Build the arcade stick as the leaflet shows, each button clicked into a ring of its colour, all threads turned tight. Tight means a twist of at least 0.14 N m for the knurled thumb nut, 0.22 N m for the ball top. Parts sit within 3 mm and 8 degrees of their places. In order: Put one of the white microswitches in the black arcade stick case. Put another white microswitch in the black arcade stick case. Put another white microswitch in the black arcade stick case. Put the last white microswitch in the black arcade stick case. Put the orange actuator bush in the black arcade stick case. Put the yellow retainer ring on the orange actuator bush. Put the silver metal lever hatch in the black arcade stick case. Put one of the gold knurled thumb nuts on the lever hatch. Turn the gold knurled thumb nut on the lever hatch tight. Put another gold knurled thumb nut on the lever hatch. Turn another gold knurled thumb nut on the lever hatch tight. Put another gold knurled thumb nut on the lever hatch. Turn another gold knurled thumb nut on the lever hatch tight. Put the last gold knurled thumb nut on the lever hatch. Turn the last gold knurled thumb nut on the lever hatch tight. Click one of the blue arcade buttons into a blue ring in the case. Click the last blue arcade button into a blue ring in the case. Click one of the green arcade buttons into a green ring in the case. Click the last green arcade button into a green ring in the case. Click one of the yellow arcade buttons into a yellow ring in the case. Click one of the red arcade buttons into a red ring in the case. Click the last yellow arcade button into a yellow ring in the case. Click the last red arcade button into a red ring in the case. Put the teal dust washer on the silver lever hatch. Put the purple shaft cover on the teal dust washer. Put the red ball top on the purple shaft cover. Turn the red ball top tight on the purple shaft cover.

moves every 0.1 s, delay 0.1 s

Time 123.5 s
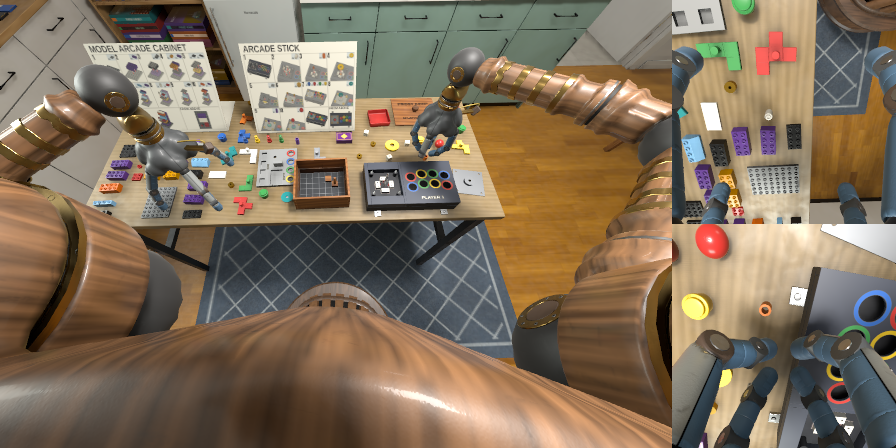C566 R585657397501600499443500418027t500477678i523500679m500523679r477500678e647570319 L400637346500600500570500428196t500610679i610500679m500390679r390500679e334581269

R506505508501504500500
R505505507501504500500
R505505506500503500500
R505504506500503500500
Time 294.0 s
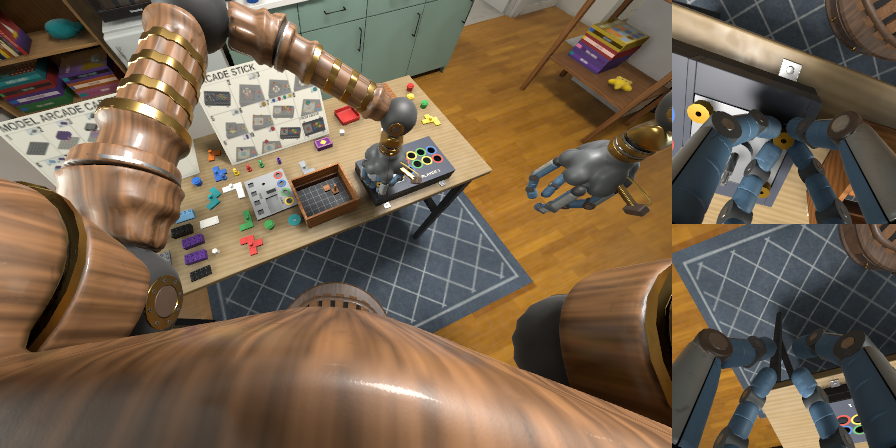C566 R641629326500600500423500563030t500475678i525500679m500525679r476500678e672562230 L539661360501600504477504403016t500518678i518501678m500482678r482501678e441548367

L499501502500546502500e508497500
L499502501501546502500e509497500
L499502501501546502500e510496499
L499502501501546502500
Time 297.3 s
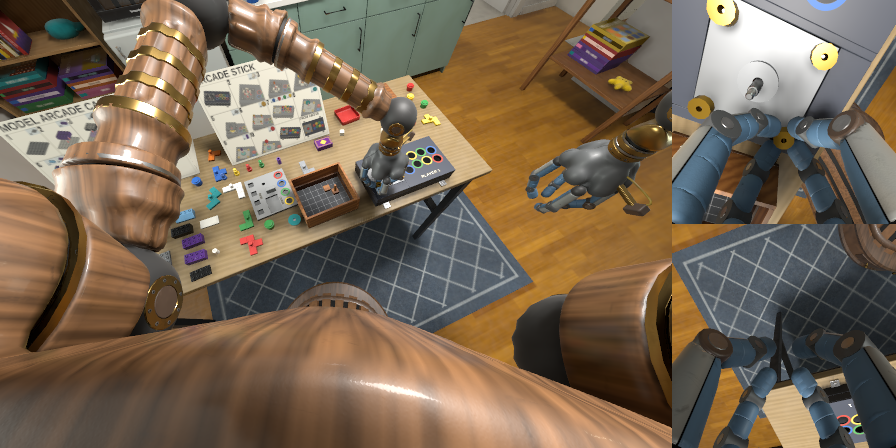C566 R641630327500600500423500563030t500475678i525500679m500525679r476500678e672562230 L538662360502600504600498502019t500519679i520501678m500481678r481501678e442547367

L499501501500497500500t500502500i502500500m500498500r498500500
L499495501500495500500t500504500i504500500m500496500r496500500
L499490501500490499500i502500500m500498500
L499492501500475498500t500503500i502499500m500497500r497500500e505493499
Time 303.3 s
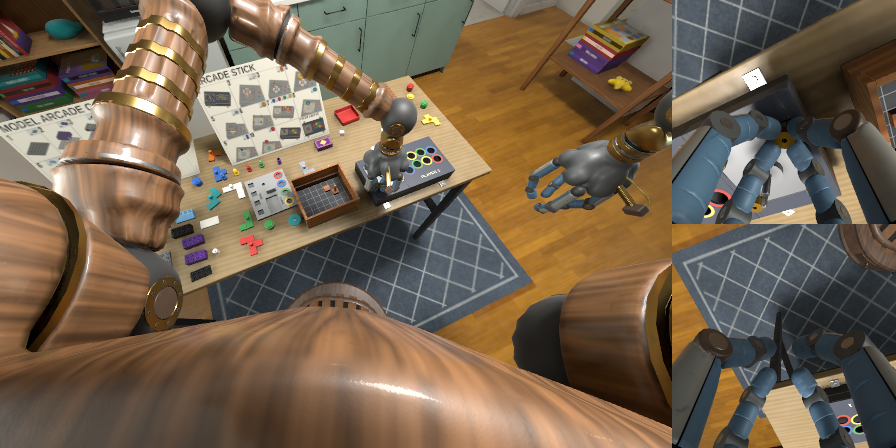C566 R641630326500600500423500563030t500475678i525500679m500525679r476500678e672563230 L539662360501600504420504440017t500518678i518500677m501482677r482500677e444544366

L499500502501546502500e506500500
L499500502501547501500e507499500
L499500502501547502500
L499500502501547502500e510497499
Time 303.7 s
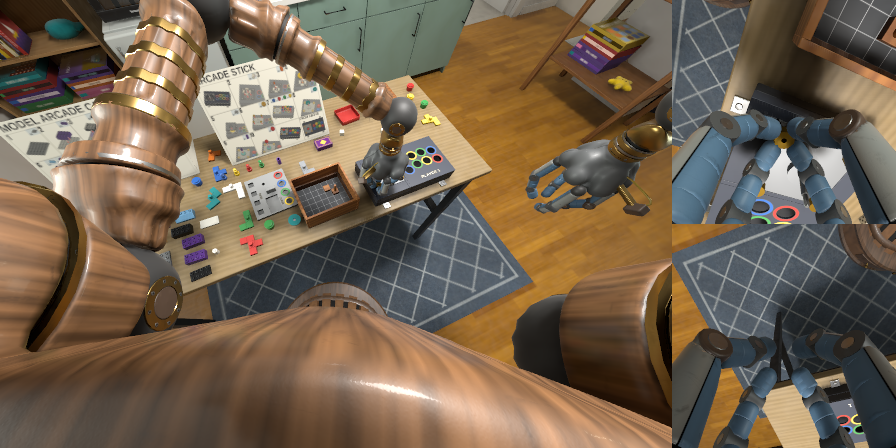C566 R641630326500600500423500563030t500475678i525500679m500525679r476500678e672563230 L539662360502600504400501506017t500518678i518500677m501482677r482500677e443544366

L499500502501547502500
L499500502501547502500e508497499
L499500502501547501500
L499500502501546501500e506499500
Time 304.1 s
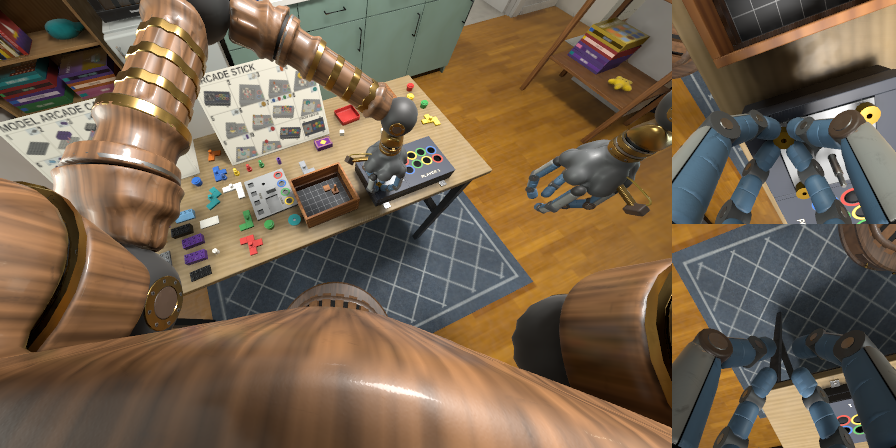C566 R641630327500600500423500563030t500475678i525500679m500525679r476500678e672562230 L538661360501600504435498576016t500518678i518500677m501482677r482499677e443544366

L499500502501546502500e508498500
L499501502501547502500e511496499
L499501501501547502500t500493496i490502495m500510495r511502494
L499500501501547502500e508498499
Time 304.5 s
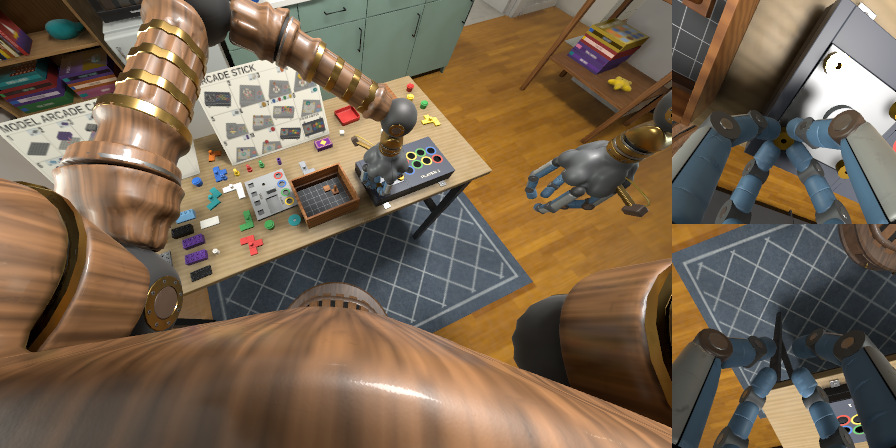C566 R641630327500600500423500563030t500475678i525500679m500525679r476500678e672563230 L538662361501600504500496600016t500517677i518499677m501482677r482499677e443545366

L499501502501547501500i490501495
L499501502501547501500r511501494e506500500
L499500502501547502500e507498500
L499501502501547502500e510496499
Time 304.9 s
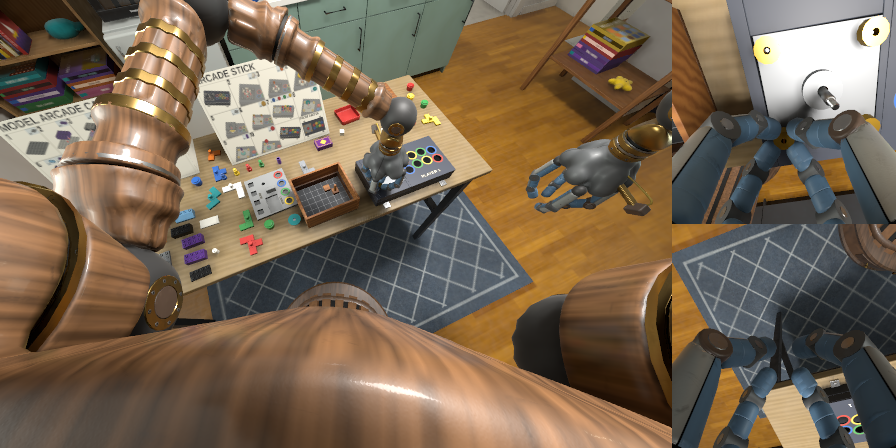C566 R641630327500600500423500563030t500475678i525500679m500525679r476500678e672562230 L539662360502600504566496575016t500517677i518500677m501482677r482500677e443545366

L499501502500546502500
L499500502501546502500e506500500
L499501502501544501500e506499500
L499501502500527501500
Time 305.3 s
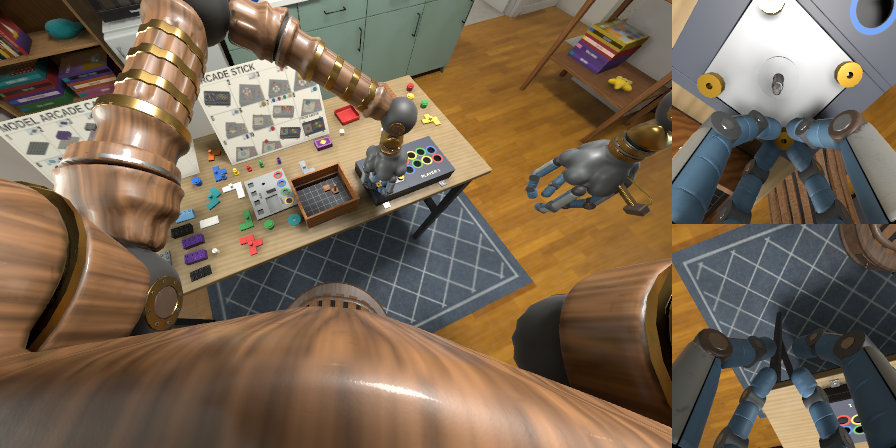C566 R641630327500600500423500563030t500475678i525500679m500525679r476500678e672563230 L539662360502600504599498515016t500517677i518500677m501482677r482500677e443546366

L499501502500509500500
hold
hold
Lt500496498i495500497m500505498r506500497
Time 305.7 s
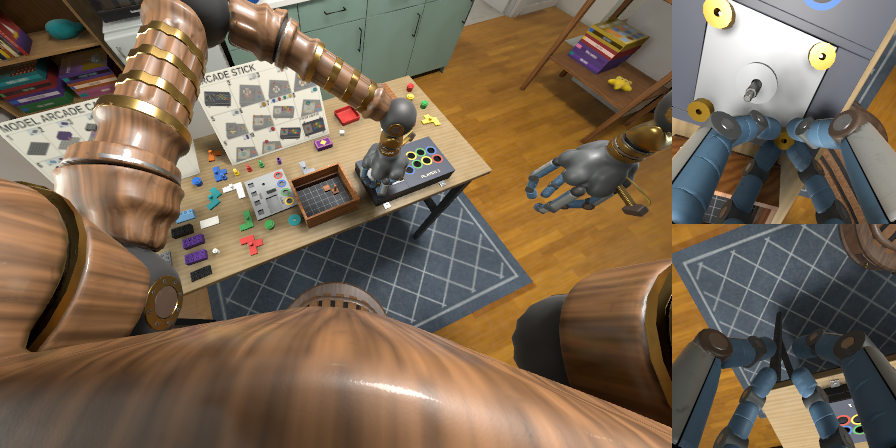C566 R641630327500600500423500563030t500475678i525500679m500525679r476500678e672563230 L539662360502600504600498499016t500518677i518500677m501482677r482500677e443546366

L499501502500498500500t500499500i499500500m500501500r501500500
L499501502500497500500t500501500i501500500m500499500r499500500
L499501501500496500500t500502500i502500500m500498500r499500500
Lt500502499i502500499m500498499r498500499
L499500501500497500500t500503500i503500500m500497500r498500500
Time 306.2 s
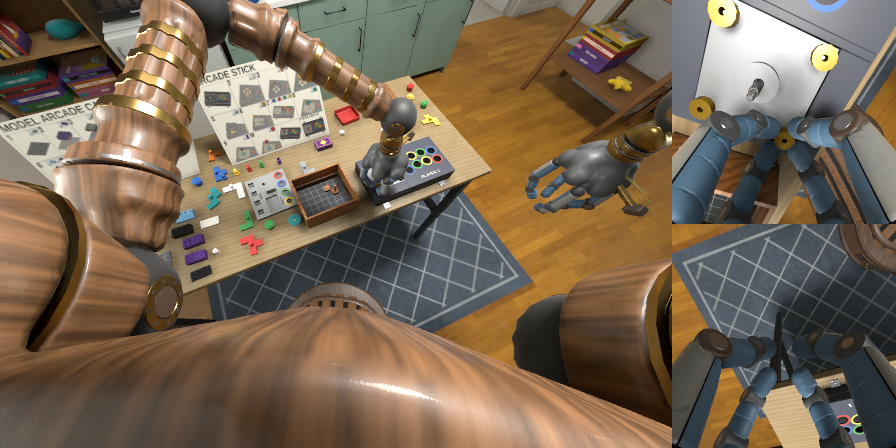C566 R641630327500600500423500563030t500475678i525500679m500525679r476500678e672563230 L539662361502600504600498503020t500520678i519500678m501480677r480499678e443546366

L499495501500494500500t500502500m500498500r498500500
L499490501500489499500t500502500m500499500e506489498
L499493501499475499500t500502501i503500501m500499501r498501501e508489498
L499498501499461498500t500503501i503500501m500498501r497501501e508495499
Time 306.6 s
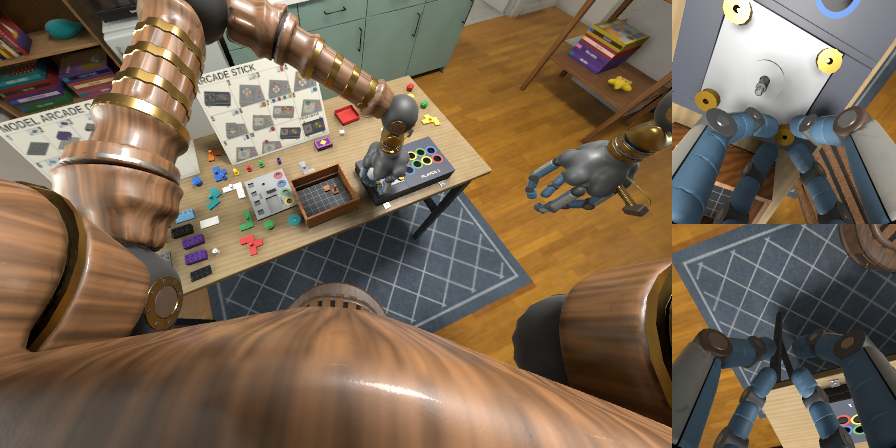C566 R641630326500600500423500563030t500475678i525500679m500525679r476500678e672562230 L539658361502600505599497517025t500522678i522500678m501478677r478499678e442542366

L499501501499455498500i503500501m499497501
L499502501499454498500e510497499
L499502501499454498500r499500500
L499501501499454498500e510496499
